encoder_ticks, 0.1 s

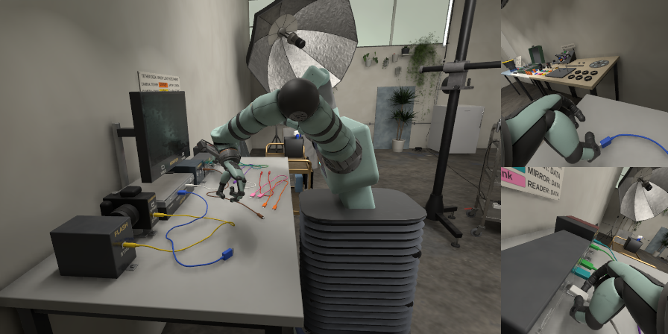R joints 125 53 -124 90 -133 96 -43, 649 -293 42, 43 -7 -90, -8 -100 4, 4, tips 17 26 92, 15 46 93, 6 38 52. L joints 150 80 -138 118 -133 136 -29, 441 409 142, 28 41 -87, 82 -57 0, 13, tips 14 -22 90, 14 -57 92, 5 -37 62. Torso joints 133. Base. Camera 305 1062 423, 10 -96 -27, -99 -10 -2
3468,2650,638,3077,538,3140,1553,4,17,26,92,15,46,93,6,38,52,3759,2961,481,3386,539,3601,1717,13,14,-22,90,14,-57,92,5,-37,62,133,0,0,2048

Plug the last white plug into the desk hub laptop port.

3462,2642,643,3051,549,3140,1545,0,18,40,85,18,32,84,6,38,51,3757,2961,482,3385,539,3600,1717,13,14,-22,90,14,-57,92,5,-37,62,133,0,0,2048
